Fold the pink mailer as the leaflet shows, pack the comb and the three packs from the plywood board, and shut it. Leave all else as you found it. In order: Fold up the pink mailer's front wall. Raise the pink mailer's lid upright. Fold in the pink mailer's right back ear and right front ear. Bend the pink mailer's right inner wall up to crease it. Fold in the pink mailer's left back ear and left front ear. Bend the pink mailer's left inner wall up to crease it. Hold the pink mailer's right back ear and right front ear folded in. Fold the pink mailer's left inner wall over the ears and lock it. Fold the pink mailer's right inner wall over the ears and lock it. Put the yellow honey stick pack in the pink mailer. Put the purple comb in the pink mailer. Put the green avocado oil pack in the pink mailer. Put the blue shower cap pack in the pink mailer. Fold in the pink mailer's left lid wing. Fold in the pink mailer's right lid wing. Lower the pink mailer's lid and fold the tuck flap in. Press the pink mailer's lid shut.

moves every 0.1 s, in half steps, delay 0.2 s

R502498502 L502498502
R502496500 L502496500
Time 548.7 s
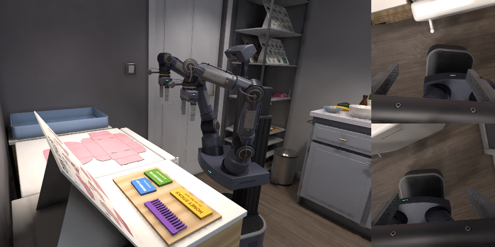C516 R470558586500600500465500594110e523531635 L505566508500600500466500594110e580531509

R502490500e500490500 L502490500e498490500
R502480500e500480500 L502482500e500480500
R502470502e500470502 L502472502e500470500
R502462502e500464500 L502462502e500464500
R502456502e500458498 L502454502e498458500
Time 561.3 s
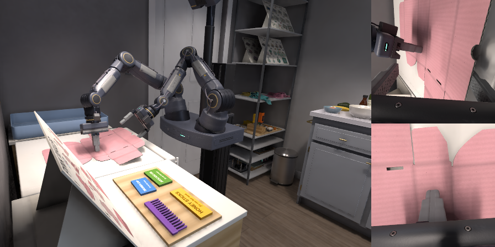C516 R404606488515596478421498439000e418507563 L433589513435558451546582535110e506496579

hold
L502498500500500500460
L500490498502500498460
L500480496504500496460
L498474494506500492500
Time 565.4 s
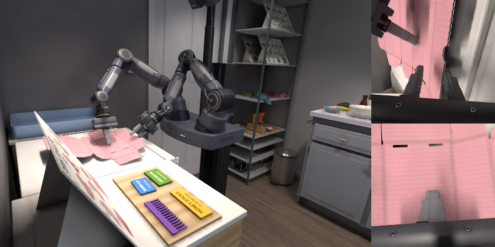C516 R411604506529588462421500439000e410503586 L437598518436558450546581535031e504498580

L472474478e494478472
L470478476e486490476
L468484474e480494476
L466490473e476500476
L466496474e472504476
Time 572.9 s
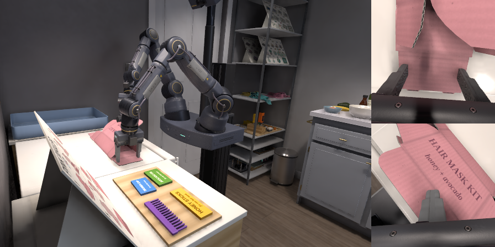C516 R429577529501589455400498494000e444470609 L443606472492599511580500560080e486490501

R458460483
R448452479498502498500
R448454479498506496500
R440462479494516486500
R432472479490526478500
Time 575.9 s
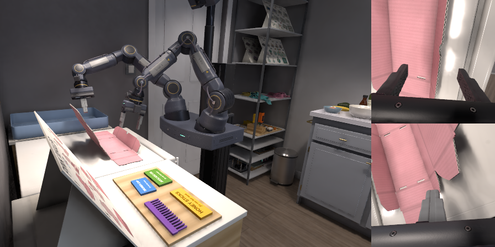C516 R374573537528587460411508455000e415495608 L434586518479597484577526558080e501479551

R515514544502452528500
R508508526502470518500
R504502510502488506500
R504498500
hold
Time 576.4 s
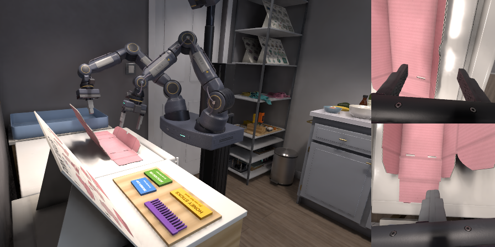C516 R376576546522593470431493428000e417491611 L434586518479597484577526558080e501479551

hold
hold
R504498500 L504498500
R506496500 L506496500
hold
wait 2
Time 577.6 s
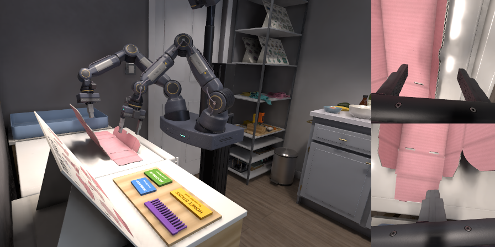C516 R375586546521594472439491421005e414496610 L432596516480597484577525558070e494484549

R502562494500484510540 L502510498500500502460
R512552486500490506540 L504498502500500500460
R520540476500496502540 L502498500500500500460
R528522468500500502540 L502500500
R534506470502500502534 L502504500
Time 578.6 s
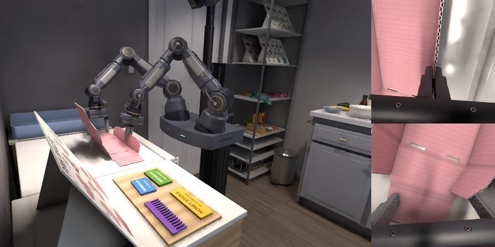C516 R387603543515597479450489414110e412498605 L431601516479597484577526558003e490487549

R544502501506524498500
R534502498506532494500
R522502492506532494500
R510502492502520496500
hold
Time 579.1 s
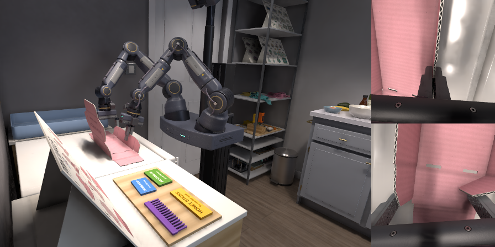C516 R398604544512598483431496428110e418490601 L431601516480597484577526558002e490487549

hold
R504498500
R504498498502502500472
R498496492502510498500
R492496482502516496500
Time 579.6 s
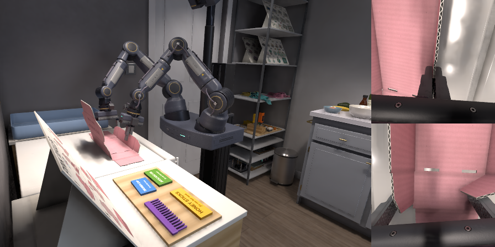C516 R398605543512598483429497430110e417490600 L431601516479597484577526558002e490487549

R486498478502518496500
R484498478502514498500
R490498478502508500500
R498498476
R514498472
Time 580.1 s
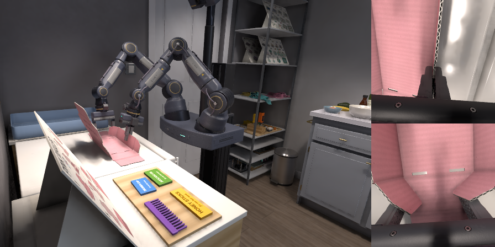C516 R395604538513598484420500440082e416492596 L430601516480597484577526559002e490487549

R526498466
R531498462
R531500462
R522500472
hold
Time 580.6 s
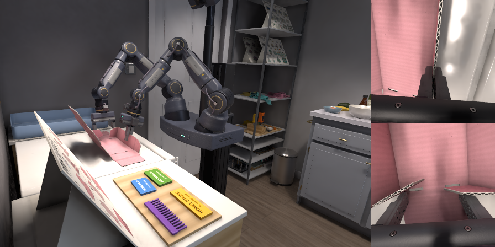C516 R398604531512598484420500440082e417492591 L431601515480597484576526559003e490487549

R506498498
L500500504500504500500
hold
hold
hold
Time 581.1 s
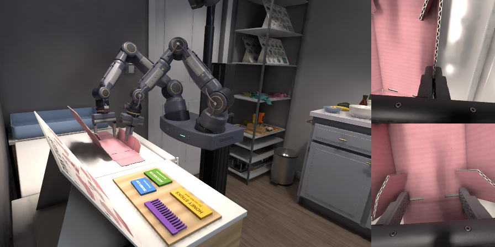C516 R400604529512598484420500440082e417492589 L431601515479597484577526559003e490487549

R500498506
R481496536
R457492571498500498500
R445486585494500496500
R441480585488500492500
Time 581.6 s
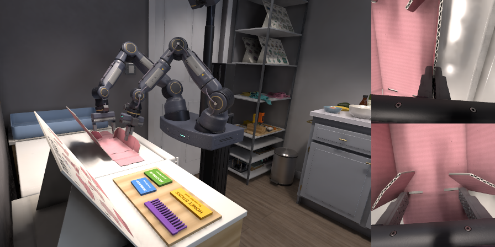C516 R396604536513598483420500440082e417492595 L431601516479597485577526558003e491487549

R443474581484500488500
R443470581480500484500 L504498498502500500500
R445468577476500482500 L504482496508500506500
R451470569478500484500 L506462494514500512500
R473478540486500490500 L508452492518500514500
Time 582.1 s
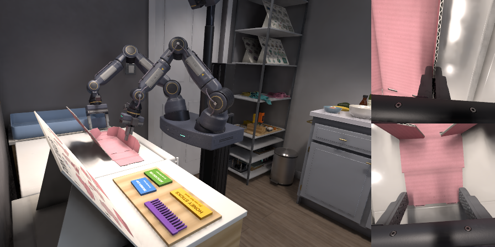C516 R381598556522593470420500440082e415495613 L431601516479597485577526558002e491487548

R498488506 L508458492518500514500
R522490476 L506476494512498510500
R529486462
R526486472 L500508504498500496500
R512486486 L498518506492500492500
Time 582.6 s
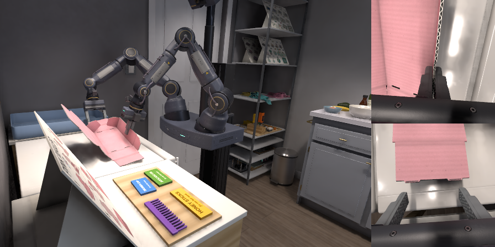C516 R378593560528588462420500440082e414498621 L432592514469595497574526562002e498477533

R510492492 L496524508488502492500
R512496488 L498528506488502492500
R516498484502500502500 L500530504488500492500
R518494478506500504500 L500530504488500492500
R524476472510500506500 L502518502492502494500
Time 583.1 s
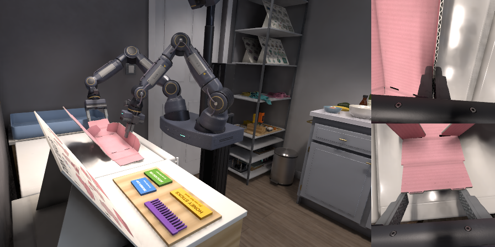C516 R382592555527589463420500440082e416495618 L431599515477596488576526559002e492484544

R529456464510500508500
R535452459510500508500
R535458455512500510500 L502500500
R533468456512500510500
R533476458510500508500
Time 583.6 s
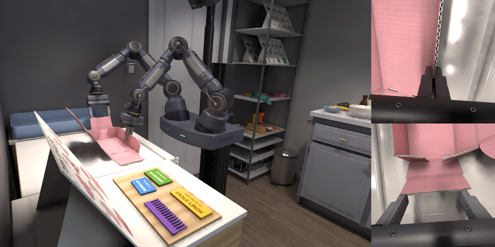C516 R389583546521594472420500440082e422486611 L431601516479597484577526558002e491486548

R533484458508500506500
R531490462508500506500
R522494476
hold
hold
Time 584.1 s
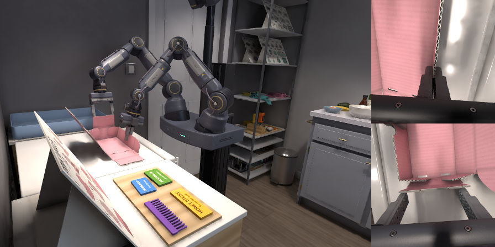C516 R396579536515597479420500440082e425483604 L431601516479597485577526558002e490486548

hold
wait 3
R500500502
R488506518498500498500
R477512536496500496500
R471514544494500496500
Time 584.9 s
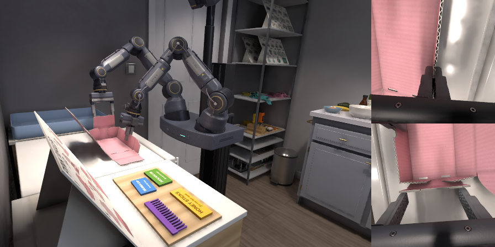C516 R396579536516597479420500440082e425483604 L431601516479597484577526558002e490486548

R469514544494500496500
R469522542
R473530540496500498500
R475534538496500498500
R473528538496500498500
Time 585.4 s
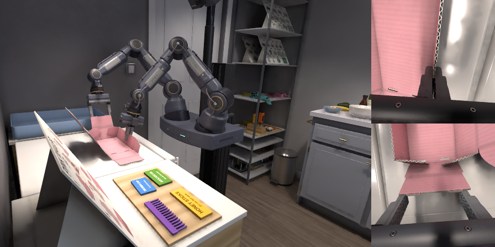C516 R387585548519595475420500440082e421487611 L431601516479597485577526558002e490486548

R475488536
R480450532
R490454518
hold
hold
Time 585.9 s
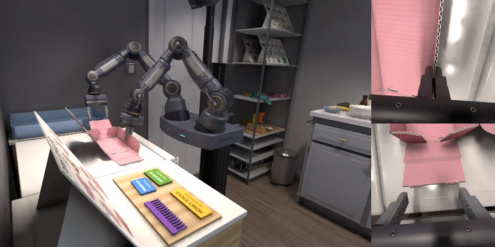C516 R381584557520594472420500440082e421488615 L431601516479597485577526558002e491486548

hold
R502498500500500500488 L502500500500500500537
hold
hold
hold
hold
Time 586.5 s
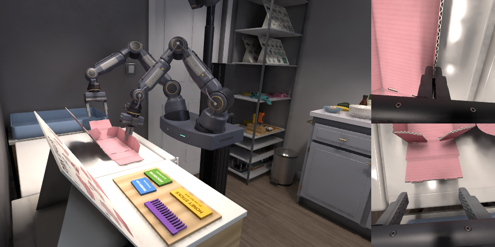C516 R380582558520594473420500440082e422488616 L431601516479597485577526558002e490486548

hold
hold
hold
L504492500e504502510
L514460504e526482516
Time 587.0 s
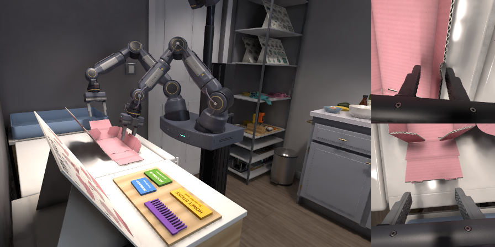C516 R380582558521594473420500440070e422488616 L431602516479597485577526558039e490487548

R510496496500500502500 L522426506
R542496481504502512500 L526408494504502500500
R575496463506504522500 L526418472510504500500
R593494453508504528500 L517444434516508502500
R595494453508502528500 L507470404522512502500
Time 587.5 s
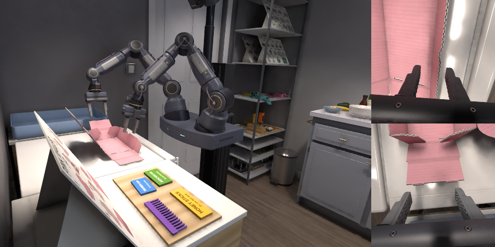C516 R385582555515595474419497441070e427482615 L434587515479597487578525557039e502476545

R593496455508502526500 L502484392526514502500e496492364
R593496455508504526500 L500484392526514504500e496504374
R591496455508504526500 L502484394526514504500
R591500451506502524500 L502482390526514504500
R581516439504502516500 L504484390526512502500
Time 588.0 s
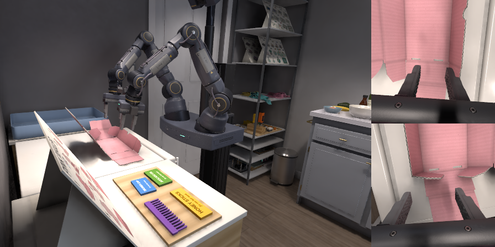C516 R410581542490598481421481442070e441472606 L436579490477597510584514552039e502474512

R569528437502502508500 L505486400524512502500
R543522457 L503492436514508502500
R516508486
hold
R502498504500500500500
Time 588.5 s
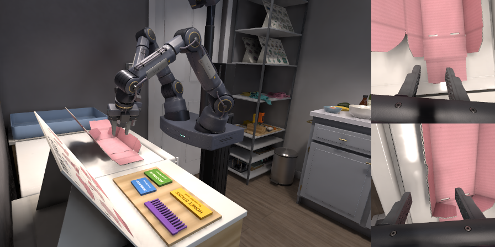C516 R426585529479597485423474442070e442472592 L436576466478593530589506546039e501481493

hold
hold
hold
hold
R500500502 L500498502
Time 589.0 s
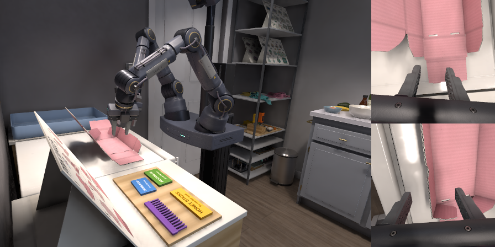C516 R426585529479597485422474442070e442472592 L436576467478593530589507546039e501481493

L498498502
R500500502
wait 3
R496532494500500500460 L502528494498508502540e484516494
R492564486500500500460 L502558488494518502540
R488572484500500500460 L500572482490522502540
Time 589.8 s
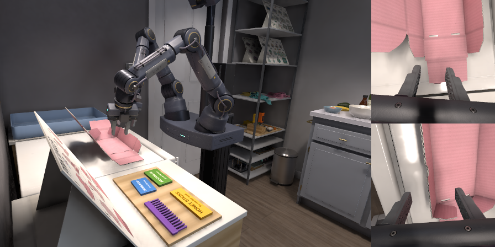C516 R426586530479597485422474442070e442472592 L436576467478593530589507546039e501481493

R488560490498500502460 L502570484490522502540
R494534496498500502460 L502566490490520502540
R500510500500500500468 L496564498492516502538
R502498502500500500500 L488554512494510502500
L482540522e472524506
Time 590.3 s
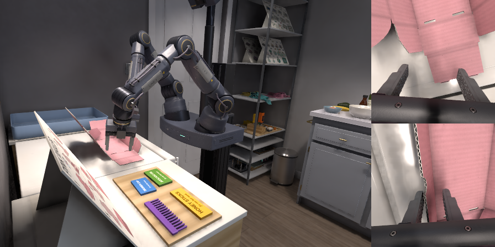C516 R423601527479597484423474442030e437478578 L436594463481595527595511528080e494490488

R502502502 L478520532e476514516
R502504502 L485506540e484502522
R502504500 L513500552496500498500
L545502557490500494500
L551504557490498490500
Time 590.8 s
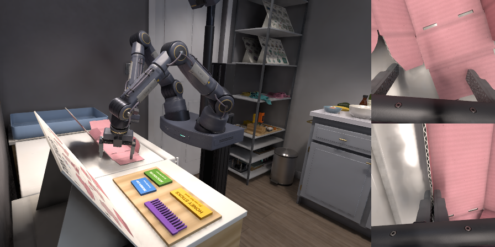C516 R423601527479596484423474442003e437478578 L431603471482595525596512524110e489493492

L537506549490496490500
L523504544496486492500
L517504542502474492500
L508502534504466492500
L498502524504468494500e486502532
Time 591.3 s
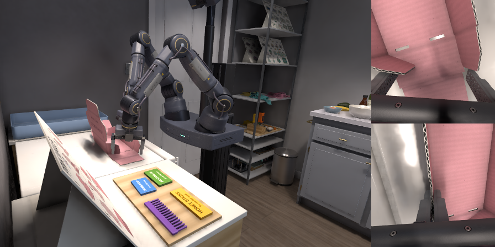C516 R423601527479596484423474442003e437478578 L440604484487598517595507531110e490486503

L498502512502480496500
L500500504
hold
hold
hold
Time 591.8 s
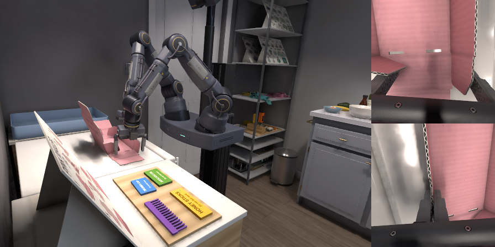C516 R423601527479596484423474442003e437478578 L440605488488598516588503548110e488487507

L490498498502490500472
L480496496504480498500
L478498492502482496500
L476498488502486498500
L478498492
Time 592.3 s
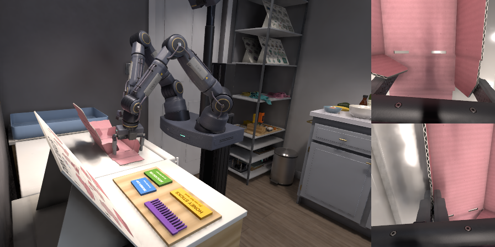C516 R423601527479596484423474442003e437478578 L438605487487598517584501555110e487488508

R502504502 L478500502
L476500520
L473502536500500498500
L469500540
L473500540
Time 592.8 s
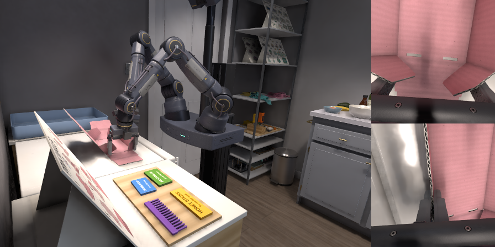C516 R423601527479596484422474443003e437478578 L432604488488598517580500560090e483491510

L480500530
R508504496
hold
L502498504
hold
